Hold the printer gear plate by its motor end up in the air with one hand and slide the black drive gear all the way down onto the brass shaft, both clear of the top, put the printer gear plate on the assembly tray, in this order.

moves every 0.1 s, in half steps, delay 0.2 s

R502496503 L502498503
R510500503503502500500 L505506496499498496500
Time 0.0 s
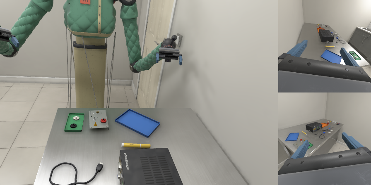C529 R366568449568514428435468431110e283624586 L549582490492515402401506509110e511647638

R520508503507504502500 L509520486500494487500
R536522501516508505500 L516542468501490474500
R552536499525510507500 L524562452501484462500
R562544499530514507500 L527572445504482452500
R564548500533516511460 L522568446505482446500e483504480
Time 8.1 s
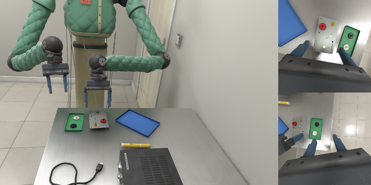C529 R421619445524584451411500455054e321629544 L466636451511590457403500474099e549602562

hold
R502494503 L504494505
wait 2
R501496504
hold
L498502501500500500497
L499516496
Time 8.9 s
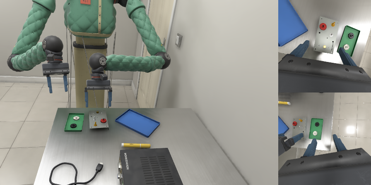C529 R422618446524584451411500455054e321628544 L466636451511590457403500474099e549602563

L500532493
L501542494
L500542497
L501534502
L500520503
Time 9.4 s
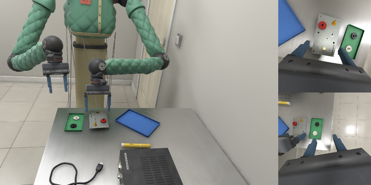C529 R422618446524584451411500455054e321628544 L466644449511590457403500474096e548604563

L500510503
L501504502
hold
hold
L500498503499500498473
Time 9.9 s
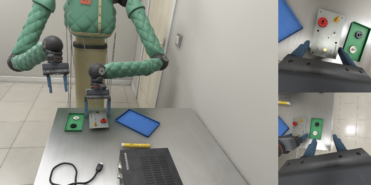C529 R421618446524584451411500455054e321628544 L466648449511590457403500474096e547606564

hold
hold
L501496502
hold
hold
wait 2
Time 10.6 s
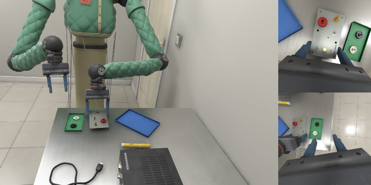C529 R422618446524584451411500455054e321628544 L466648449512589457403500474083e547606564

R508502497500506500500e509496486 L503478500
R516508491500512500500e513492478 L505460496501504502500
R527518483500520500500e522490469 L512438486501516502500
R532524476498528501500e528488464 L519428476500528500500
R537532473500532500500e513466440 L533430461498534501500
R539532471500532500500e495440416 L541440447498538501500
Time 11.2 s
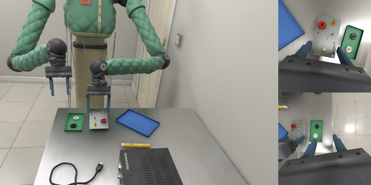C529 R426622442517584449405500468054e324627539 L468637446507590456401500484084e551600561

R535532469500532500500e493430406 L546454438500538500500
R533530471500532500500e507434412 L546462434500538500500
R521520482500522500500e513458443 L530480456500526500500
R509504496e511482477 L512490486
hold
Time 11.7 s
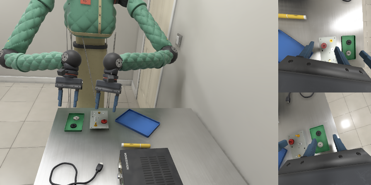C529 R435631434502584446400499494054e324612521 L478627431493590456401500515069e558588556

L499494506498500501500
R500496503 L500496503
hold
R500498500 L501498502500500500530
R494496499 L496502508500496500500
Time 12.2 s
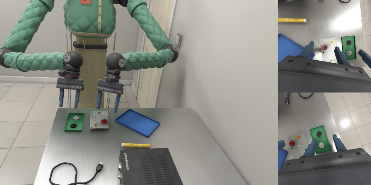C529 R435631435502584446400499495054e324612520 L479627431492589456401500516069e558588557

R484494499e486484488 L490504520500492500500
R470494497e467468479 L479512538500484500500
R457492492e454454474 L470520557500474500500
R456492490e453450473 L463526567500468500500
R460492490e460458480 L461526571500466500500
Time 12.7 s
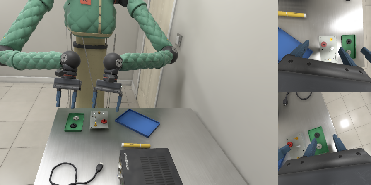C529 R430630433502584446400499495054e316606518 L475630438497589455400499505099e557592559

R474494495e480478490 L468522558502472499500
R484496499 L478516541502480499500
R494496499 L486508525500488500500
R497498500 L493504518500494500500
L499500508
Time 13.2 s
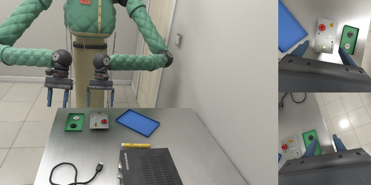C529 R423629431503584446400500495054e309600516 L468635451507590456401500483099e553600564

L501498504500498500500
hold
hold
L501498502
L502508493
L503520488
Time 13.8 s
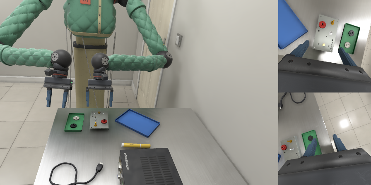C529 R423630431503584446400500495054e309600516 L467636452508590456402500481099e552601564

L502534486
L503542490
L502540496
L502528499
L500516503
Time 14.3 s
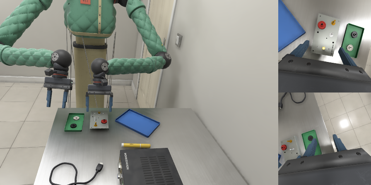C529 R423630431503584446400500494054e309600516 L468644449508590456402500481099e550603564

L501510504
L500506503
L501504502
L501500502
hold
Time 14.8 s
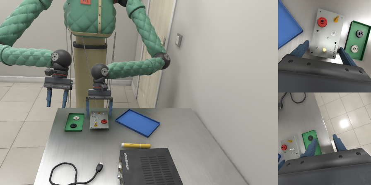C529 R423630431503584446400500495054e309600516 L467648449508590456402500481099e549604565

L501496502499498498470
hold
L500496503500500500500
hold
hold
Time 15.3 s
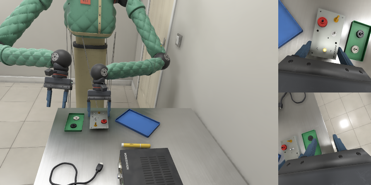C529 R423630431503584446400500495054e309600516 L468648448509589456402500481083e549604565

hold
R506500501500504500500 L503480500
R514504499500506500500 L506462498500502500500
R525508497500510500500 L515446487498514501500
R532510496500516500500e545500477 L525446477498528501500
R535510497500518500500e544486465 L540452460500536500500
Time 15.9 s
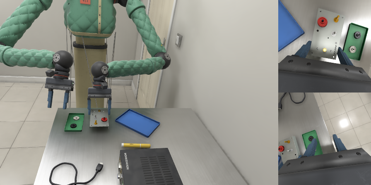C529 R425631431501584446400500499054e313602515 L469643447507590456401500485083e551601564

R536510495500518500500e543476461 L548466450500538500500
R534514495500518500500e543476461 L549478442498538501500
R534512495500518500500e547474460 L551484435498538501500
R535512497500518500500e549476462 L544484435500538500500
R535510497500518500500e550474463 L536478434499538498500
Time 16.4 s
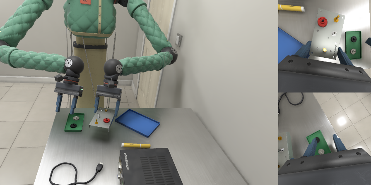C529 R434635429492584447401500515054e322596506 L480636433492590457402500518083e559590560

R530512497500516500500e548474464 L521474445497536500500
R526508498502514499500e543472468 L510468456498530501500
R520504500502510499500e535476474 L501468472498522501500
R513500500500506500500e527480480 L495474484500514500500
R507502502500504500500e520484483 L494482495499508498500
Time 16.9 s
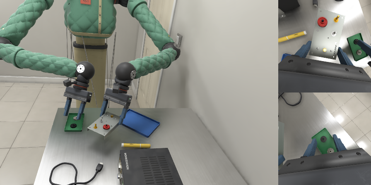C529 R442638427485585449404500528054e331589498 L485630420479590461411500546083e559581552

R504498499e515482484 L495484496499506498500
R503498500e512482486 L497490500
Re510482487 L498492501498502501500
hold
hold
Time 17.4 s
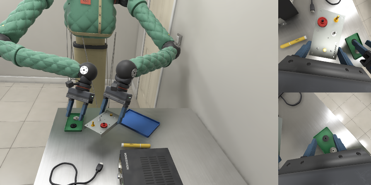C529 R443639427484584449405500530054e332584494 L484628418478590461413500550083e559580551

hold
hold
L498496501
hold
R498498501
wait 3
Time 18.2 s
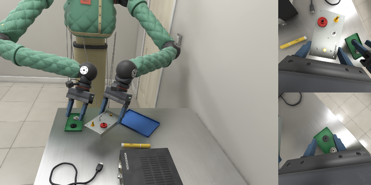C529 R443639427484585449405500530054e332584494 L484628418478589461414500550083e559580551

R495508494500500500483
R492520486
R493530488
R497530492497500500500
R499524498
R500516500
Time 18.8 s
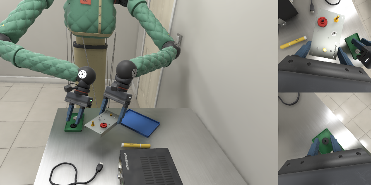C529 R442645424484584449405500530037e332585495 L484628418478589461413500550083e559580551

R500508503
R498504501
R498500501
hold
R500498503500500500476
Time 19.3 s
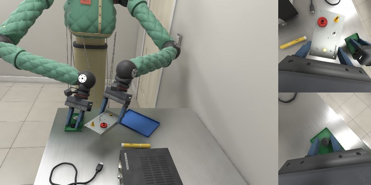C529 R442648424484584448405500530037e333587496 L484628418478589461414500550083e559580551

hold
hold
hold
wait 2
R498480501
R500462500500496500500
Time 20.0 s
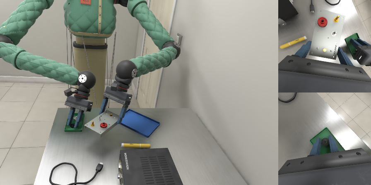C529 R442648424484584448405500530027e333587496 L484628418478589461414500550083e558580551

R505442494500484500500
R510430490502468499500
R512430486502456499500
R516434481499448498500e473452480
R519444479499446498500e479452481
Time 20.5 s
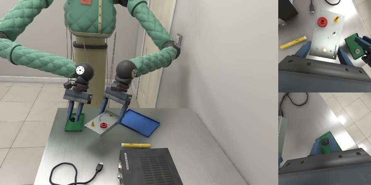C529 R444636422492584447401500515027e329582494 L484628418478589461414500550083e559580551

R521446475502444499500
R524450472502444499500
R523456471502444499500
R526460471499444498500
R526462471499444498500
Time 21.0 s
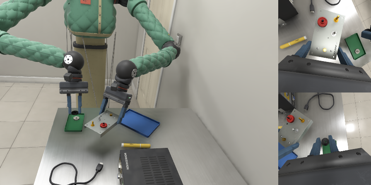C529 R450622415520585451407500463027e321567489 L484628418478589461413500550083e559580551

R526468471502446499500
R526470471502446499500
R525474474500444500500
R525480477499444498500
R525482477500444500500
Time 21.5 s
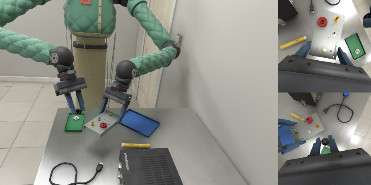C529 R456615407541585467436501423027e321559485 L484628418478589461414500550083e559580551

R524486482500446500500
R524486485500444500500
R519490489500446500500
R517492493500450500500
R515496497500456500500
